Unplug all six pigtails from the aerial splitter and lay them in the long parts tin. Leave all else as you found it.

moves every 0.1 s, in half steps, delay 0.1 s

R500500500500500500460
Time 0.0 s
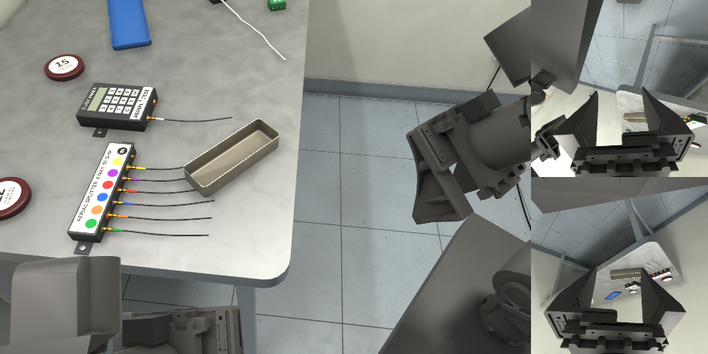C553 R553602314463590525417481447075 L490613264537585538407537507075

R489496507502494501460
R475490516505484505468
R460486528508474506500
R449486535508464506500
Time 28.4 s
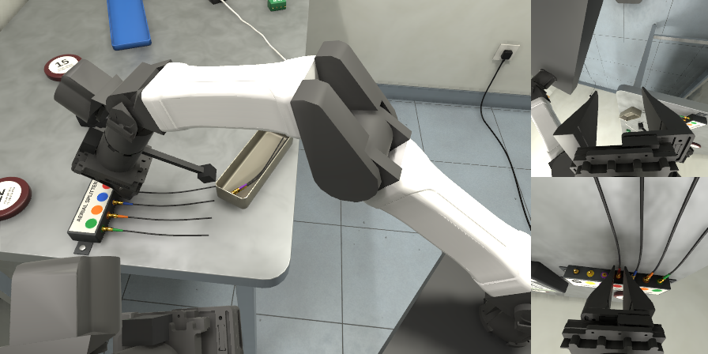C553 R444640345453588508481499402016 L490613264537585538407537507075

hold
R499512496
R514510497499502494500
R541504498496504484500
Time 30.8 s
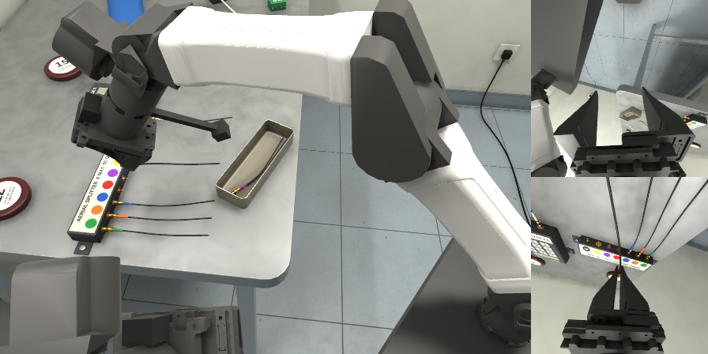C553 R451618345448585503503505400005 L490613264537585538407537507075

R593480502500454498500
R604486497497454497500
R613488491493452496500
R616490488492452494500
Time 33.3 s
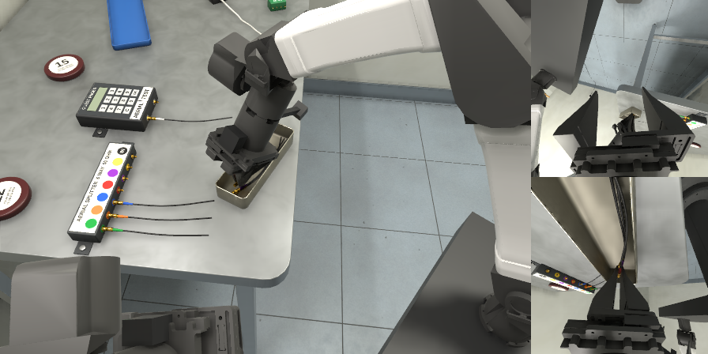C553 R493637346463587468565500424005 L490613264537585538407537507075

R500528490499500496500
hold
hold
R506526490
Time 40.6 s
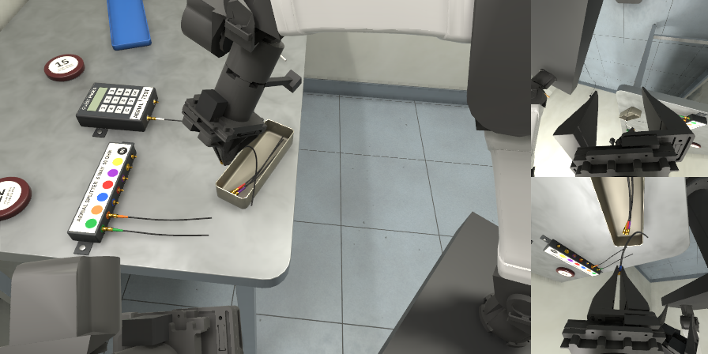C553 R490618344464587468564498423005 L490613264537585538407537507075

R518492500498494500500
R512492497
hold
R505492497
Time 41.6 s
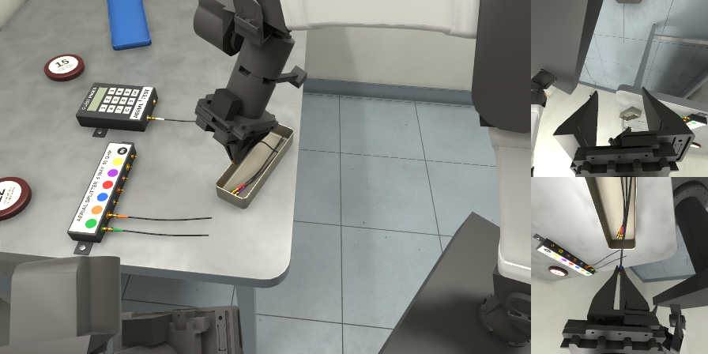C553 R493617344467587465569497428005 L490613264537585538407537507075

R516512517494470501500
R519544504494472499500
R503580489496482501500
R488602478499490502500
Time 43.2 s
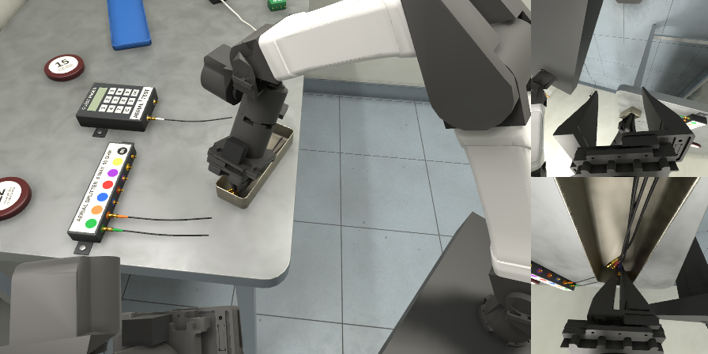C553 R493638343472587459583500444005 L490613264537585538407537507075

hold
R500516492
hold
R501490494
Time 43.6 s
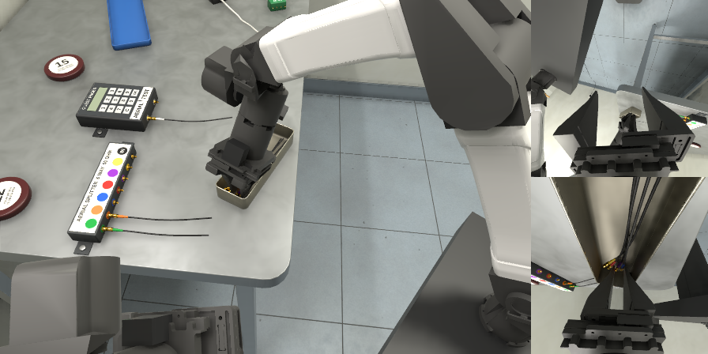C553 R493639343472587459583500444016 L490613264537585538407537507075

R499450494498502500500
R495416495498510500500
R483396496501522504500
R465402498503532505500
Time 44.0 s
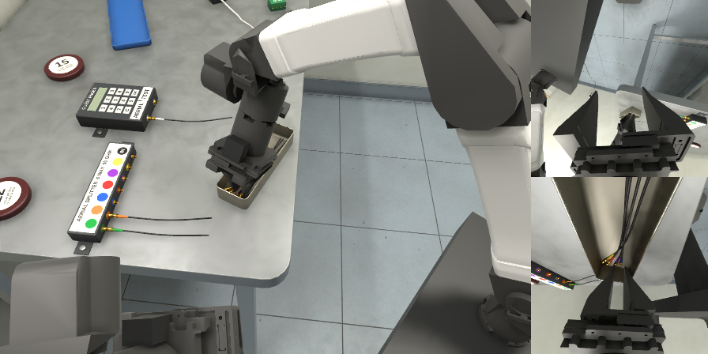C553 R494635342473587458582497442016 L490613264537585538407537507075

R444428499508540508500
R433462494507542504500
R427492489504544501500
R424500485502544500500
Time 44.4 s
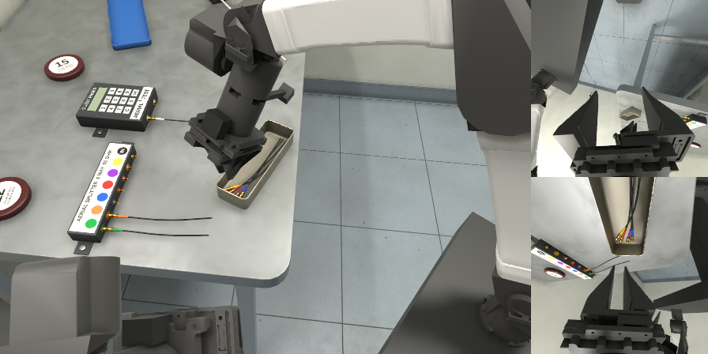C553 R487624342464587466568500427016 L490613264537585538407537507075

R422506484500544500500
R422510482500544500500
R423512480500544500500
R423510480500544500500
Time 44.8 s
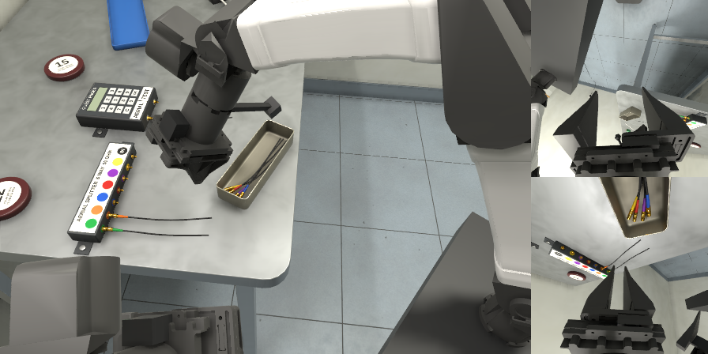C553 R475623339456587477547500412016 L490613264537585538407537507075

R423508480500544500500
R423508482500544502500
R423510482500544502500
R427516481500544500500
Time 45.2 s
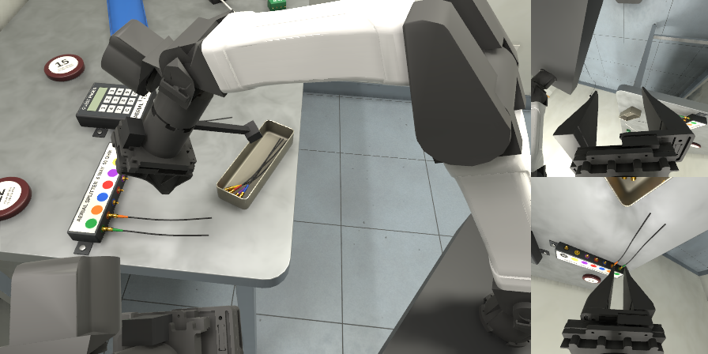C553 R463625336452587488523499403016 L490613264537585538407537507075

R435524479499544496500
R436532483499542496500
R434542489500538502500
R437550497501532504500
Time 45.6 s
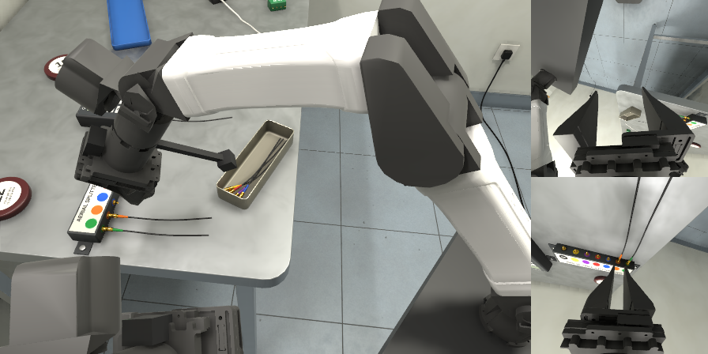C553 R452627333452588500497499400016 L490613264537585538407537507075

R449556502501524504500
R460554504500516502500
R472548503
R476536502
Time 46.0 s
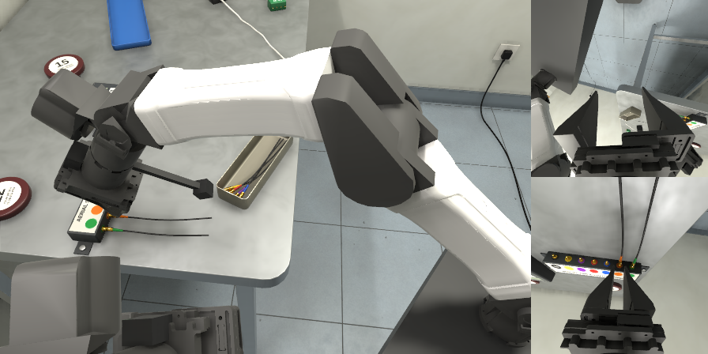C553 R444635333452587508482499402016 L490613264537585538407537507075

R480526501
R484518500
hold
R490510500
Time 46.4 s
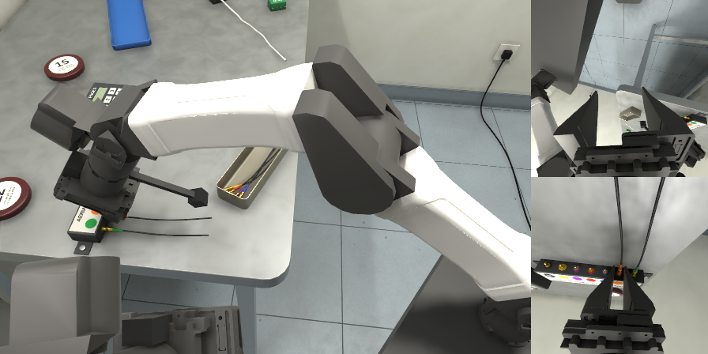C553 R442639333452587508481499402016 L490613264537585538407537507075

hold
hold
hold
R497500497499500502500
R503494495
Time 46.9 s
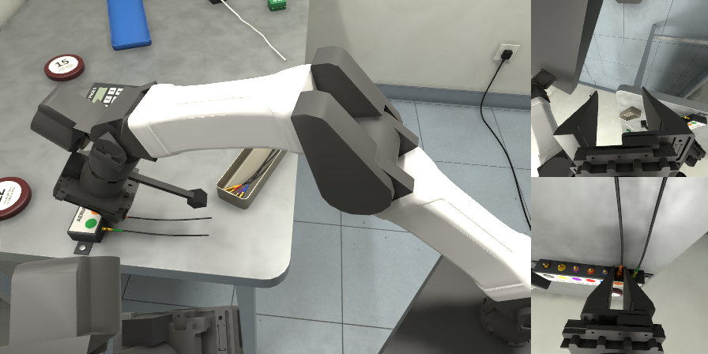C553 R442640333452587508481499402016 L490613264537585538407537507075

R504492493497498503500
hold
hold
hold
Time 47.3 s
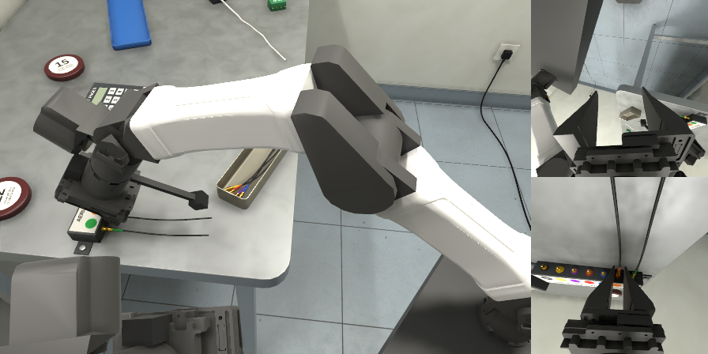C553 R442640332451587507481497402016 L490613264537585538407537507075

R502482500498500500500
R505478503
R504474501
hold
R499476504500500502500
hold
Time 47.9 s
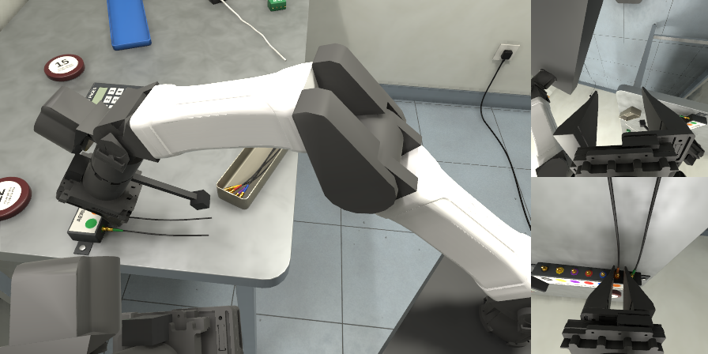C553 R443640332452588506481497402016 L490613264537585538407537507075

hold
hold
R495478505501500504484
hold
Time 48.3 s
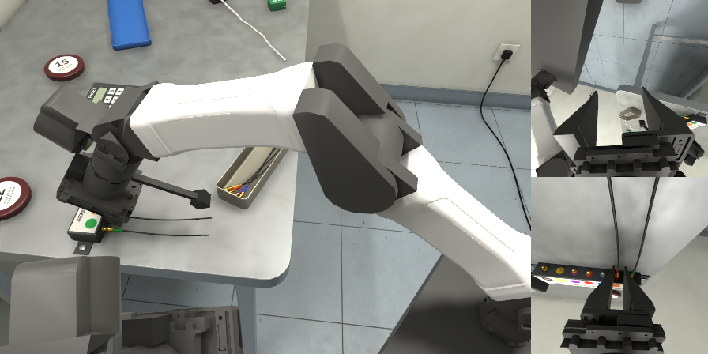C553 R444640332453588506481497402016 L490613264537585538407537507075

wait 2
R500482500499500502500
R524492496498500492500
R551502492495502481500
R572502491493502471500
R587500487491504465500
R598496487491504461500
R606492487490504457500
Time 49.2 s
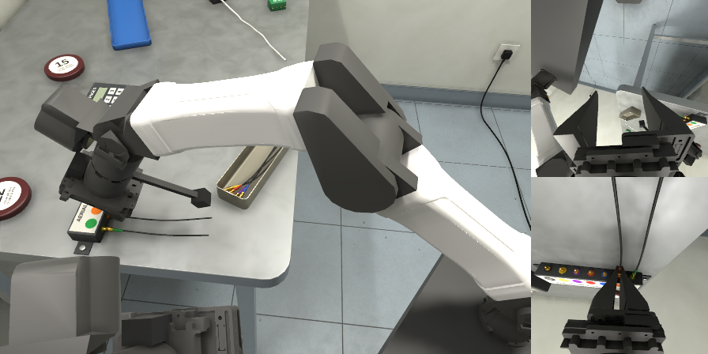C553 R445640333454589507481498402005 L490613264537585538407537507075

R606486487
R586478491494504466500
R547478497
hold
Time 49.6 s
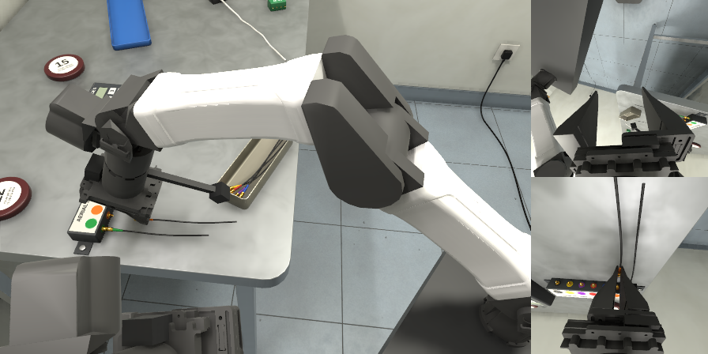C553 R456639332469595504479497402005 L490613264537585538407537507075

hold
hold
R487452505502492510500
R473418509502484516500
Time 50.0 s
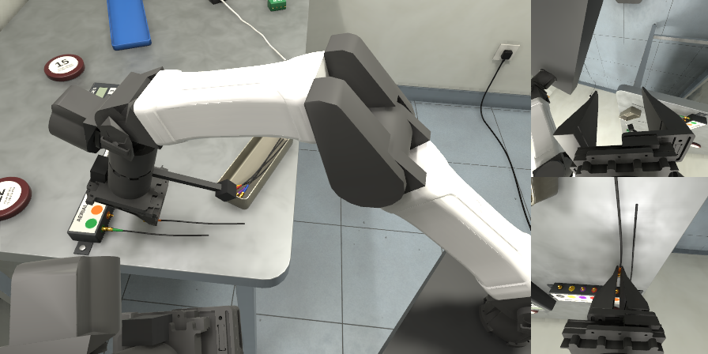C553 R459639331473596503478497402005 L490613264537585538407537507075

R468384512503472522500
R475366516504464526500
R498380519504458524500
R526412521504456517500
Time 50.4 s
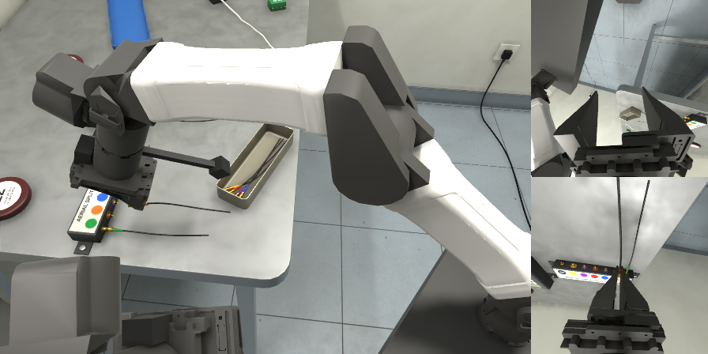C553 R455627332466594500492497400005 L490613264537585538407537507075

R552452520502456510500
R571476522499454506500
R579486522499454504500
R584486523498454507500
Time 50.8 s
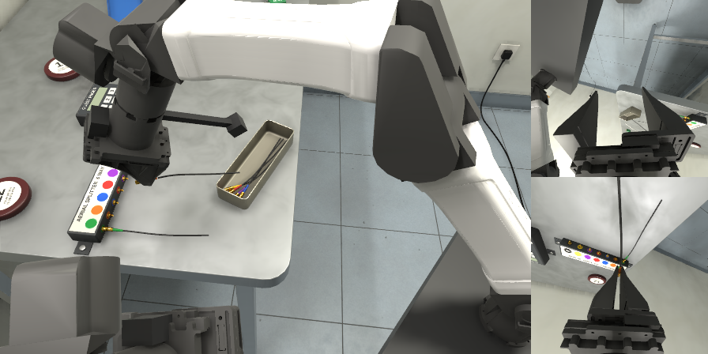C553 R461616336458591492518499402005 L490613264537585538407537507075

R587484518498454507500
R590488515495452505500
R588490514495452505500
R582494515495454505500
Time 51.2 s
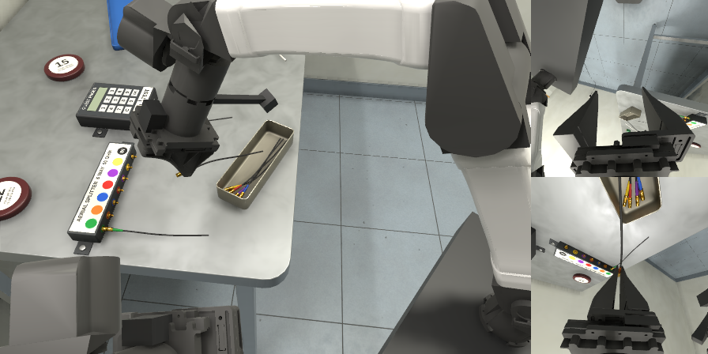C553 R476617339461590479544498410005 L490613264537585538407537507075

R572494515496460507500
R565496513496464507500
R551498508495472505500
R538496505497480505500
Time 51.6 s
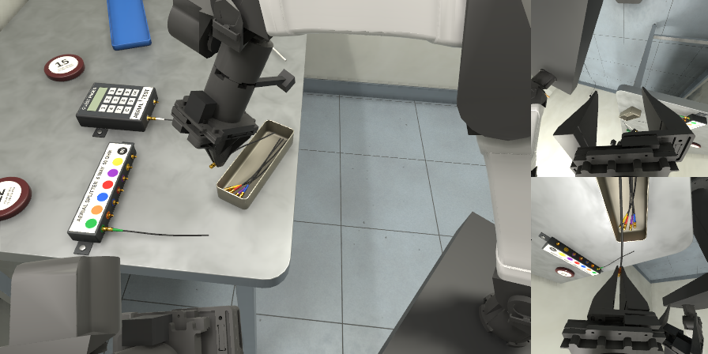C553 R488617342465588468564498424005 L490613264537585538407537507075

R523494503
R515492501499494502500
hold
hold
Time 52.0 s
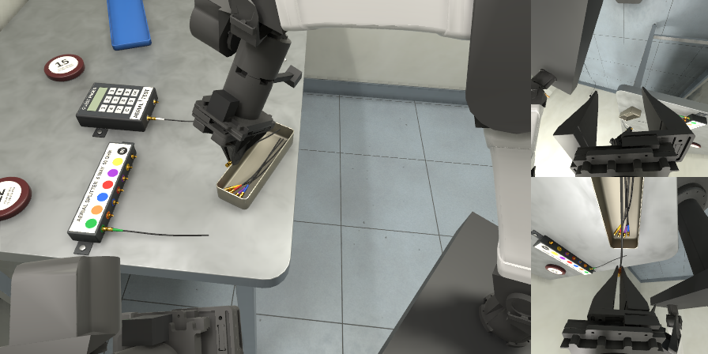C553 R492617344467587464571498430005 L490613264537585538407537507075

hold
hold
R501522496500498502500
R497554497500494502500
R499578504
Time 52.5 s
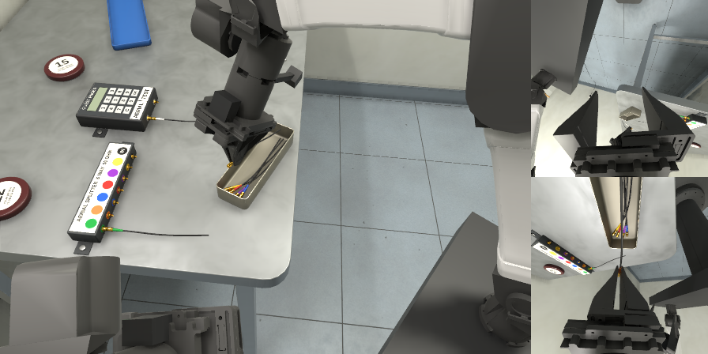C553 R492618343467587464572498430005 L490613264537585538407537507075

R501584514501496504500
R504586516
R507582511
R504568499497500497500
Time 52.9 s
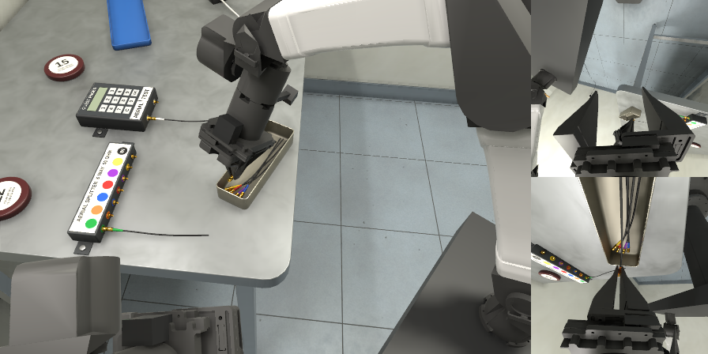C553 R492630345466587465573501432005 L490613264537585538407537507075

R499554488
R499538488
R500528490
hold
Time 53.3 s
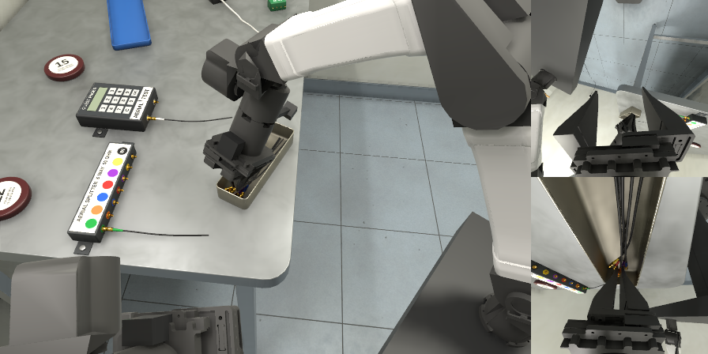C553 R492638345467587464573500432005 L490613264537585538407537507075

hold
hold
R502520489497500497511
hold
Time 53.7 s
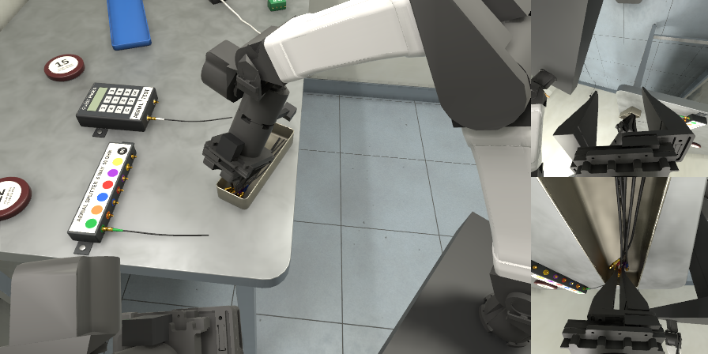C553 R492638345466587465573500432005 L490613264537585538407537507075

hold
hold
R505494495499500496500
R500450500502502500500
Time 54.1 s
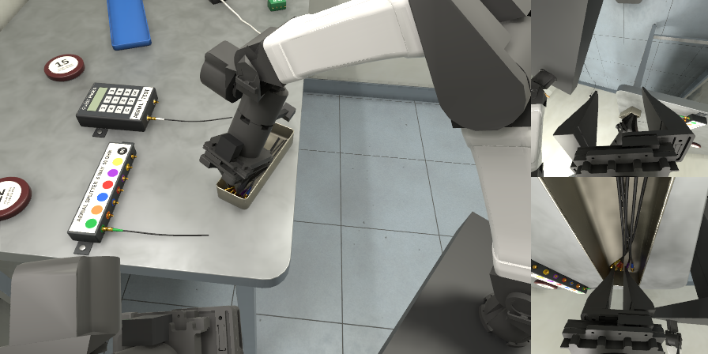C553 R491638345466587465573501432016 L490613264537585538407537507075

R494414501502510501500
R482392502505520503500
R463400499508532506500
R438426492508538508500
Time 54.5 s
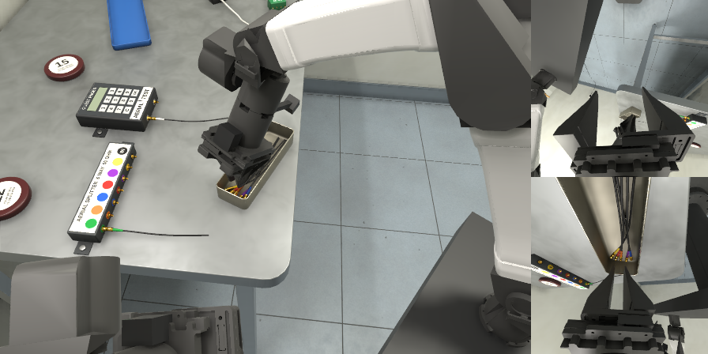C553 R492630345466587466570499428016 L490613264537585538407537507075

R425460481504542507500
R418486475501544504500
R418500468500544500500
R417506465498544500500
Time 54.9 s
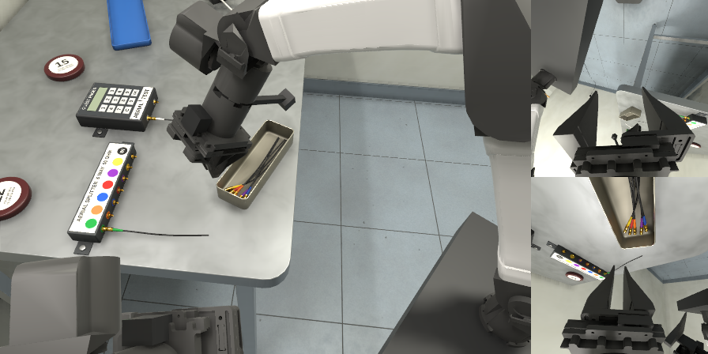C553 R481623342457587476551502414016 L490613264537585538407537507075

R417510463498544500500
R416512461498544500500
R416512461498542500500
R416512461498542500500
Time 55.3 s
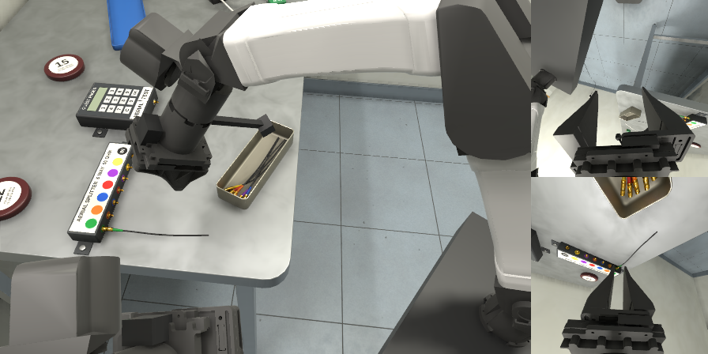C553 R468623335452587487527500404016 L490613264537585538407537507075

R421516462498544499500
R428524460497544495500
R434536467497540497500
R433548477500536500500
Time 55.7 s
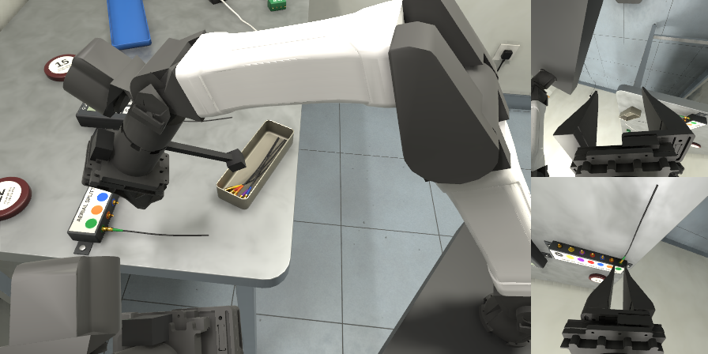C553 R456625329451587498502498400016 L490613264537585538407537507075

R439556488501530504500
R449560494501522504500
R464556496500514502500
R473546498
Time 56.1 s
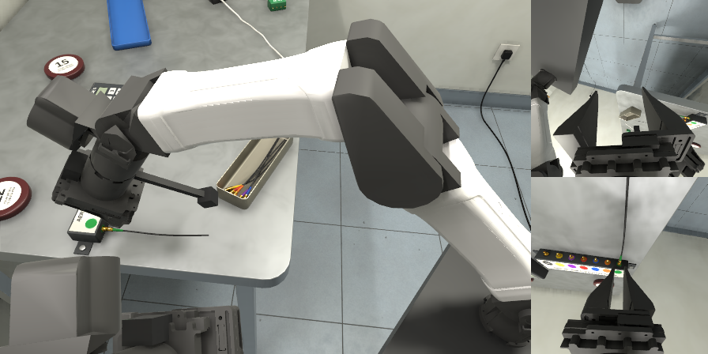C553 R446633326451587506484498401016 L490613264537585538407537507075

R478534501500504502500
R480526501
R484518500
R488514501
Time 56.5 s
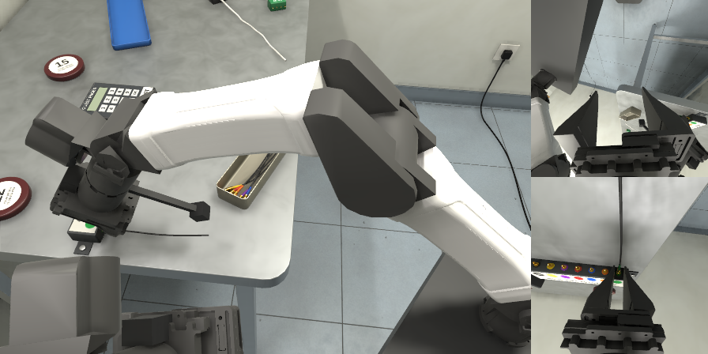C553 R443639326452587507481498402016 L490613264537585538407537507075

hold
R492508500
hold
hold
R494508499
